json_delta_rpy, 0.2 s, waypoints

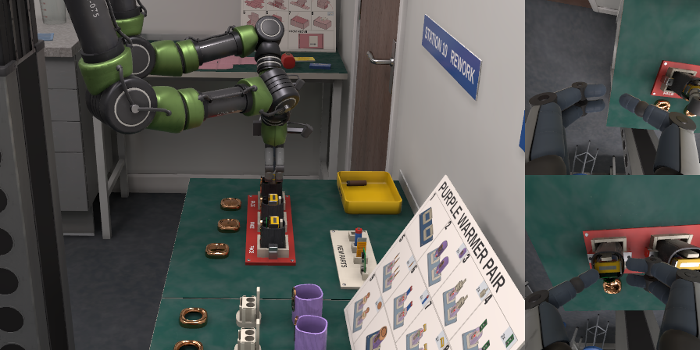R 433 109 81, -1 3 -100, 4 -100 -3, 33, tips 0 -26 130, 12 25 131, -12 25 131. L 429 292 127, 4 -2 -100, 5 -100 2, 17, tips 0 17 129, 12 -16 130, -12 -16 130. Base. Camera 410 -1377 706, 0 92 -39, 100 1 1

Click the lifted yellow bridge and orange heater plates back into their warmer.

{"right": {"position": {"x": 3.0, "y": -15.4, "z": -0.7}, "thumb": {"thumb_x": 0.0, "thumb_y": 0.0, "thumb_z": -0.1}, "index": {"index_x": 0.0, "index_y": -0.4, "index_z": -0.1}, "middle": {"middle_x": 0.0, "middle_y": -0.4, "middle_z": -0.1}}, "left": {"position": {"x": 0.0, "y": -0.1, "z": 0.0}, "thumb": {"thumb_x": 0.0, "thumb_y": 0.1, "thumb_z": -0.1}, "index": {"index_x": 0.0, "index_y": -0.1, "index_z": -0.1}, "middle": {"middle_x": 0.0, "middle_y": 0.6, "middle_z": -0.3}}, "base": {"forward": -0.1, "left": -0.1, "turn_left": 0.0}}
